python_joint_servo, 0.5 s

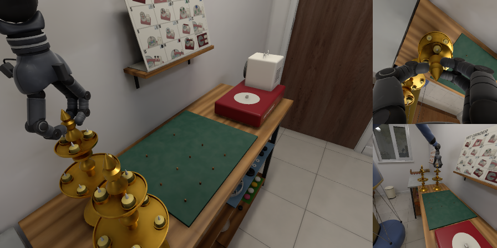R joints 132 -1 -147 84 -35 47 -117, 876 21 1107, 0 0 -100, 40 -92 0, 21, tips 0 -22 158, 15 20 160, -15 21 160. Torso joints 684. Base. Camera 421 186 1373, 47 -67 -57, -84 -55 -5
arm.servo_j([2.312, -0.021, -2.568, 1.464, -0.616, 0.825, -2.039])
arm.gripper.move(0.021)
arm.move_thumb(0.000, -0.022, 0.158)
arm.move_index(0.015, 0.020, 0.160)
arm.move_middle(-0.015, 0.021, 0.160)
torso.move(0.684)
base.move(0.000, 0.000, 0.000)

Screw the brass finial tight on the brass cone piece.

arm.servo_j([2.236, 0.052, -2.401, 1.425, -0.873, 0.759, -1.903])
arm.gripper.move(0.002)
arm.move_thumb(0.000, -0.009, 0.151)
arm.move_index(0.015, 0.008, 0.155)
arm.move_middle(-0.015, 0.008, 0.154)
